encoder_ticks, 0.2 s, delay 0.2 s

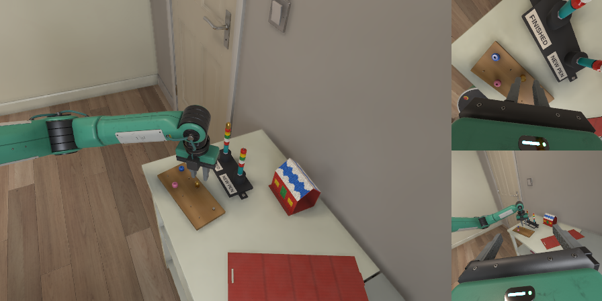R joints 30 20 0 143 -106 82 -3, 447 -105 382, 45 88 -17, 89 -45 4, 110. L joints 44 44 -33 86 -128 103 80, 648 414 63, 7 4 -100, 87 -50 4, 27. Torso joints 601. Base. Camera 557 -127 737, 20 67 -72, 97 -22 7
2395,2271,2046,3673,839,2978,2017,110,2552,2545,1673,3026,594,3220,2962,27,601,0,0,2048

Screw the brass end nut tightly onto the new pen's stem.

2394,2271,2046,3673,839,2977,2016,110,2559,2556,1649,3007,645,3222,3029,27,602,0,0,2048
